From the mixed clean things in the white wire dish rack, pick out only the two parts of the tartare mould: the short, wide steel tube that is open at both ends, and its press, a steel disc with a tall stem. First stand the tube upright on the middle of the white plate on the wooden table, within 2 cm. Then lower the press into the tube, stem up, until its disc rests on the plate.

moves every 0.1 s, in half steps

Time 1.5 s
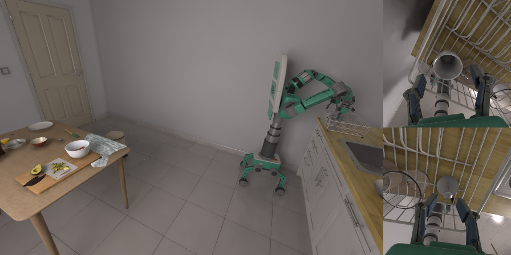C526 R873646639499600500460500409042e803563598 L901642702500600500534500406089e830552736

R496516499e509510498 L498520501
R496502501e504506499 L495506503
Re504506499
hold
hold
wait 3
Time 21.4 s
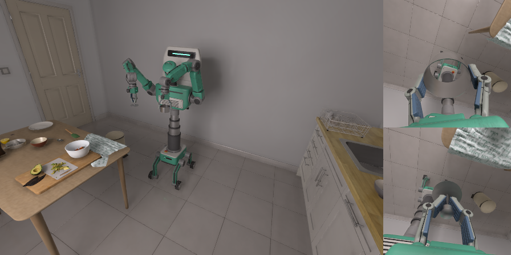C526 R373622620500600500409500541008e343554699 L446622587499600499401499490082e501539647

B538459457
B541456454
B543453451
B545450449
B546447447
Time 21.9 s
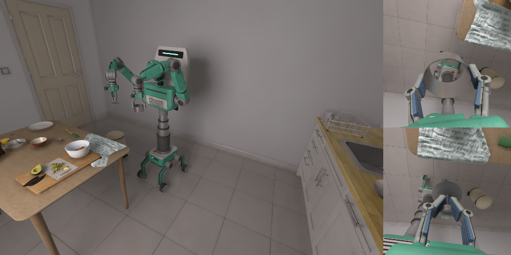C526 R326622627500600500417500556008e311554711 L393622582499600499400499507082e457539631

B547446446
B547446445
B547447446
B546448447
B545449449
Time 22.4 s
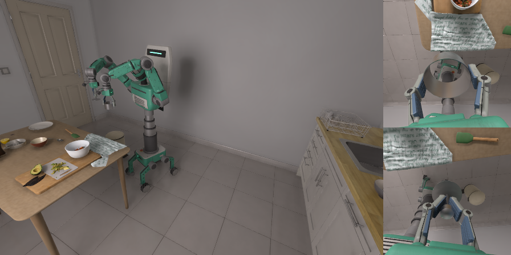C526 R274623647500600500431500572008e277554731 L330622589499600499404500528082e404539624

B543451451
B541455453
B537459457
B534462461
B530466465
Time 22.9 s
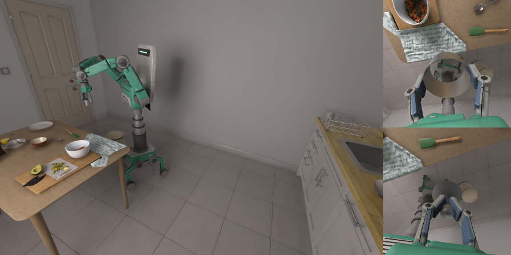C526 R234623671500600500444500583008e252554754 L280622605500600499410500544082e359539626

B526471470
B522477476
B517482482
B512488487
B507493492
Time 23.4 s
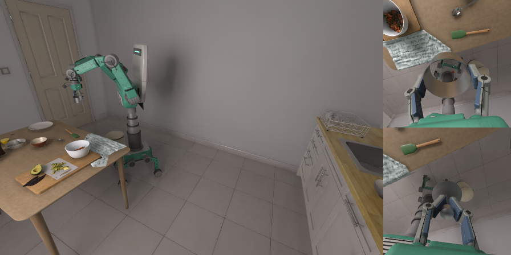C526 R216623686500600500451500587008e241554766 L256622616499600499414500551082e337539630

B504498496
B509499495
B520499489
B531497482
B541495476
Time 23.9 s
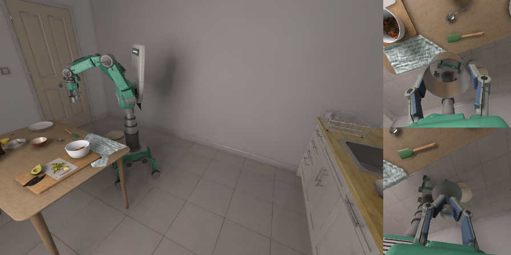C526 R209622686499600500455500589008e235554766 L246622615498600500416499554082e326539627

B550493471
B558492467
B562492464
B565492463
B566493462
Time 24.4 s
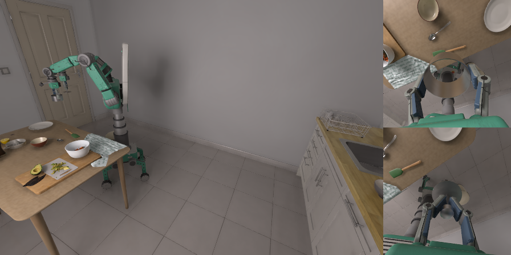C526 R177623693500600500466500594008e214554769 L204622618499600500424500564082e286539619

B564493463
B561493464
B556493467
B549494471
B540495476
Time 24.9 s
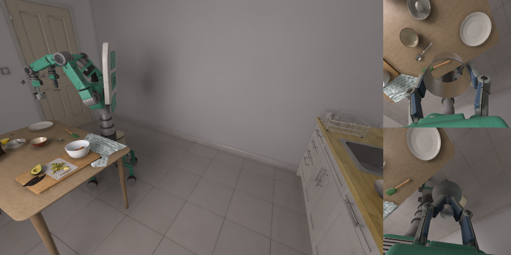C526 R146623703500600500479500598008e193554774 L163622625499600500432500574082e245539616

B530496482
B520498489
hold
hold
hold
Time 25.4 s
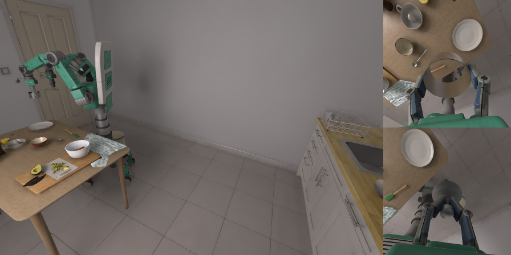C526 R137623707500600500482500598008e187554776 L152622628499600500435500576082e233539616

hold
hold
hold
hold
hold
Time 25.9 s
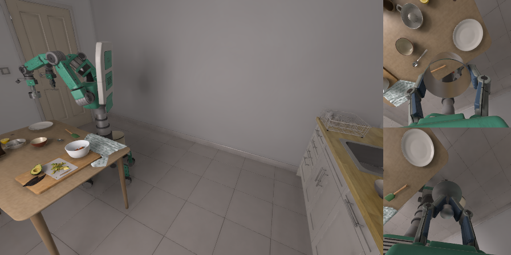C526 R138623707500600500482500598008e187554775 L152622628499600500435500576082e233539616

hold
hold
R499508498 L497508503
R495520497 L490520508
R487544495 L478542515500502500500
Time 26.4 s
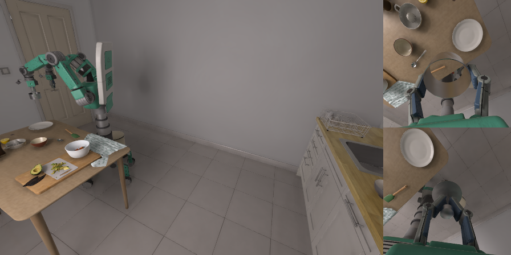C526 R137626706500600500482500598008e185555775 L151625629499600500435499576082e231540616

R481564493 L468562523500504500500
R476580490e459534482 L462578528500504500500
R474586490e454540479 L460584529
R474590490e455542475 L458586531500504500500
R474590490e458544471 L458586531
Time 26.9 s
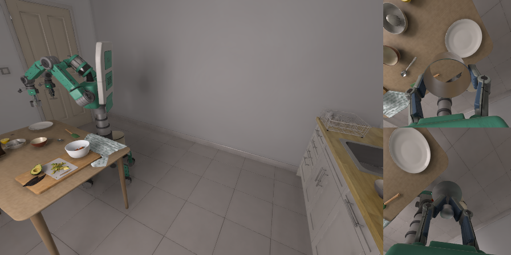C526 R129650704500600500482500598008e176563770 L139648637501600499438501579082e214550622

R474590490e458548471 L458586531501504502500
R474588490e458552469 L458584529501504502500
R476580490e462550470 L458584529500504502500
R480570491e467546474 L458586529500504502500
R487548495 L460586529500504500500e436584501
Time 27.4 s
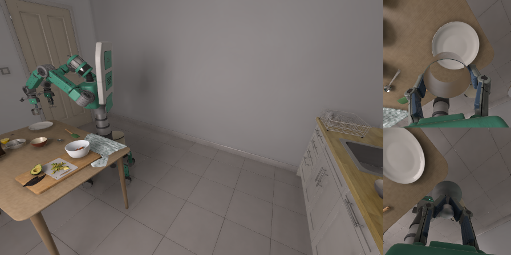C526 R122673701500600500482500598008e166575762 L127673646500600499441501581082e197568628

R493528496 L463586526502504500500e439590496
R499508496500500500500 L469590519e445592497
L478594515e453590497
L487588509e465580502
L498576501e474566504
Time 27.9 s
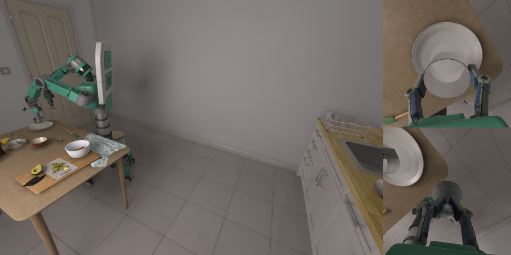C526 R121675701500600500482500598008e164578761 L120698650501600500442500581082e184590628

L500554498500502502500e484548500
L502534499e488536499
L502522499
L503518497
L503514497
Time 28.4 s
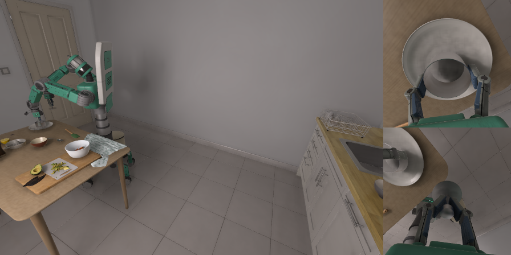C526 R121675701500600500482500598008e164578761 L120708650500600500443500582082e182598628

L502514499
hold
hold
L504496499
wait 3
L502498499500500500522
hold
hold
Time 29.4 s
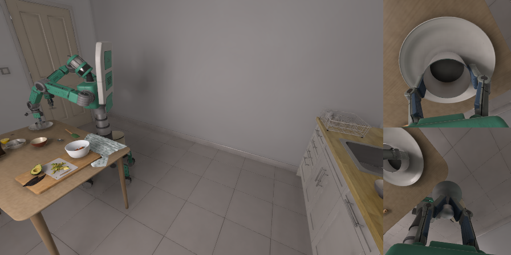C526 R121675701500600500482500598008e164578761 L120709650500600500443500582082e181600628

hold
hold
L502496499
hold
hold
L502484499
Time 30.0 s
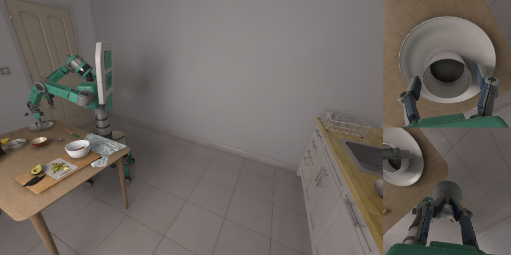C526 R121675701500600500482500598008e164578761 L120710650500600500443500582105e181600628

L502470499
L502446499
R503496497 L506426493
R501496486 L514414477
R501496469 L527418457
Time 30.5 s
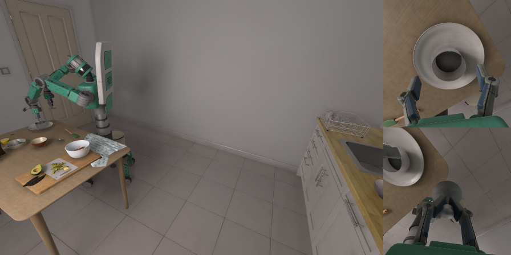C526 R121675700500600500482500598008e164578760 L121695648500600500443500582105e185588626

R501498445 L538432437
R502498424 L545450422
R500498414 L549458415e529450439
R501498410 L549460415e531454438
R501498410 L551460418e534456442
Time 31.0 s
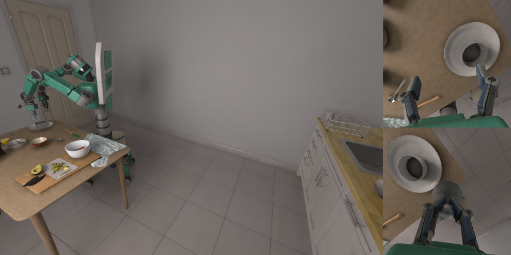C526 R121676681501600500482500598008e163583743 L132681629500600500443500582105e195570612

R501496412 L550460419e536460445
R501496412 L549460417e538464443
R499500411 L548460419e542468444
R499512418 L545462424e541472450
R501526428 L540466436e535478457
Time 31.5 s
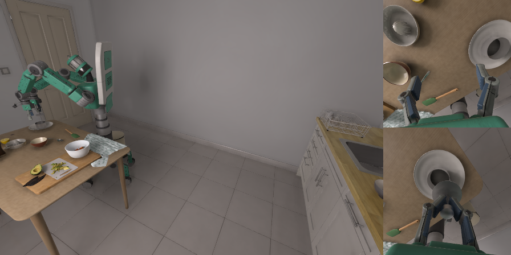C526 R120677656501600500482500598008e164594723 L145671607500600501443499582105e208558597

R501546455 L529476456e524488469
R502562484 L519484474
R500554502 L508490492
R501534504
R501514504
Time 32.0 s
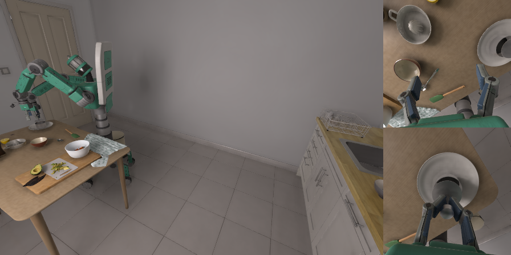C526 R120691650500600500482500598008e165605716 L149668599500600500443500582105e212555593

hold
hold
hold
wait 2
R503494505 L501496504
R502494507
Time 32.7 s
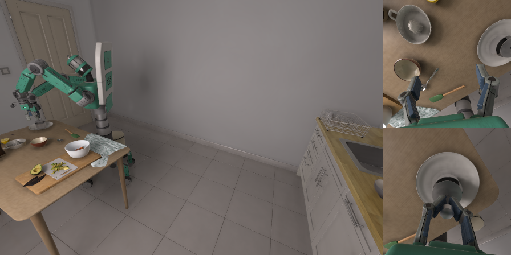C526 R120691650500600500482500598008e164605716 L149668600500600500443500582105e212555593

L501496504
hold
hold
R503504503
R501512502
R501518502
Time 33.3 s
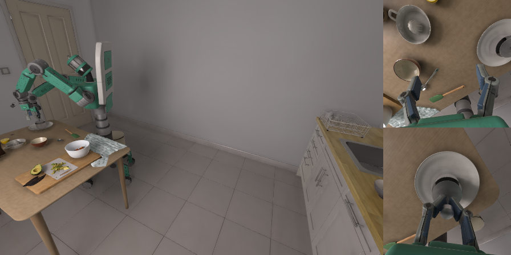C526 R120693650500600500482500598008e164606716 L149667600500600500443500582105e212555593

R501518502
R501518502
R501520502
R503526503e496534493
R503532503e498536493
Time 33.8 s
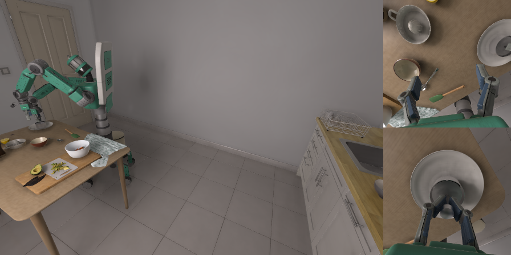C526 R120700650500600500482500598008e164610715 L149667600500600500443500582105e212555593

R503534503e498538491
R501528502
R501522502
R501516502
hold
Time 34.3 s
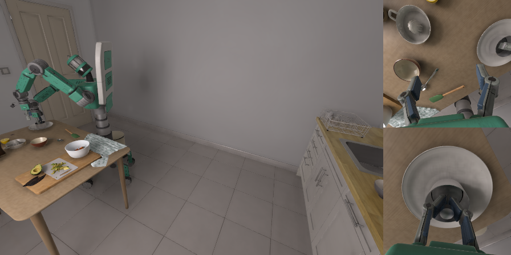C526 R119707650500600500482500598008e164616714 L149667600500600500443500582105e212555593

R503502503
hold
hold
R503502503500500500521
hold
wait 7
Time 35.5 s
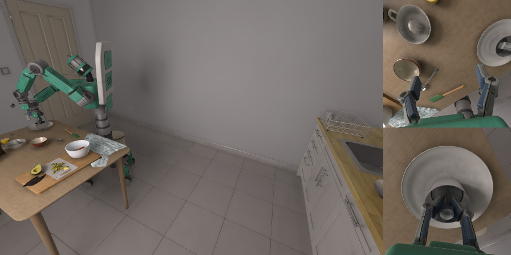C526 R120708650500600500482500598021e164617714 L149668600500600500443500582105e212555593

hold
hold
hold
R501490504
R501480504
R503458503
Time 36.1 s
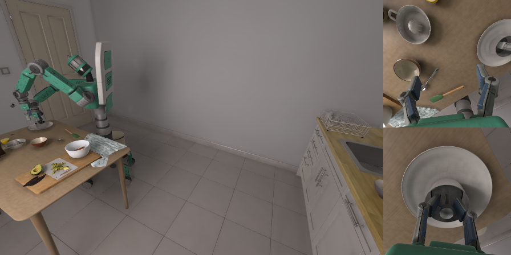C526 R119707650500600500482500598029e164615714 L149668600500600500443500582105e212555593

R503434503
R506416508500500500512
R512406517e500438525
R522410528500500500533e500432535
R530422538e502430542
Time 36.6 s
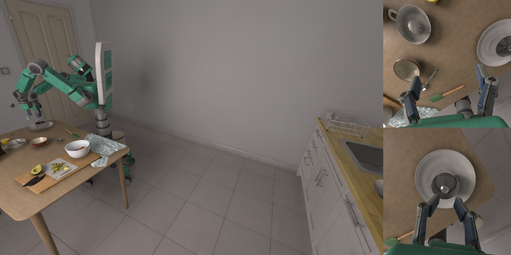C526 R122686653500600500482500598040e164598720 L149668600500600500443500582105e212555593

R530440536500500500530e504444536
R521460526
R511480515500500498500
R504492507
hold
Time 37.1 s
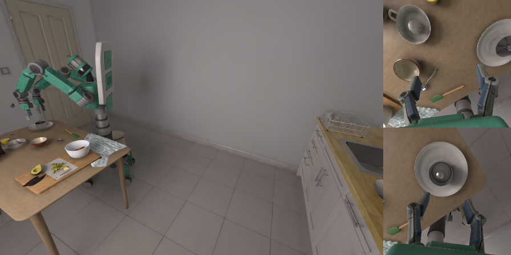C526 R126677659500600500482500598070e165588727 L149667600500600500443500582105e212555593

hold
hold
hold
hold
hold
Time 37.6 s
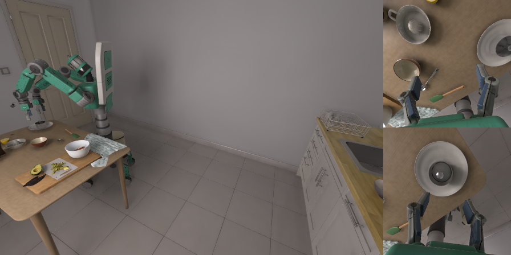C526 R126677659500600500482500598070e165588727 L149667600500600500443500582105e212555593

hold
hold
hold
hold
hold
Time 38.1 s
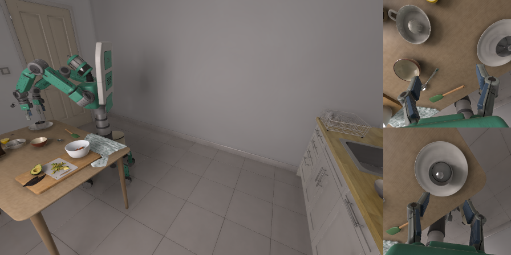C526 R126677659500600500482500598070e165588727 L149667600500600500443500582105e212555593

done
